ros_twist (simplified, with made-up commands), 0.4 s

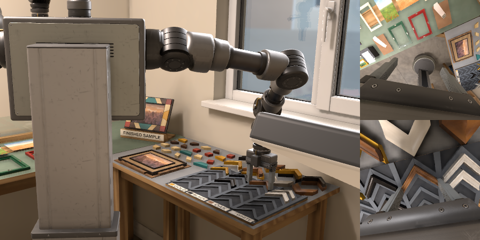R 304 -604 25, -1 0 -100, -80 -61 1, 87. L 587 235 498, 0 0 -100, 0 -100 0, 110. Base. Camera -1146 -184 619, 97 -8 -23, -8 -100 2

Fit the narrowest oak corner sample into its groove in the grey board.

right_twist: {linear: {x: 0.000, y: 0.000, z: -0.011}, angular: {x: 0.00, y: 0.00, z: 0.00}}
right_gripper: {position: 0.077}
left_twist: {linear: {x: 0.000, y: 0.000, z: 0.000}, angular: {x: 0.00, y: 0.00, z: 0.00}}
left_gripper: {position: 0.110}
cmd_vel: {linear: {x: 0.000, y: 0.000}, angular: {z: 0.000}}
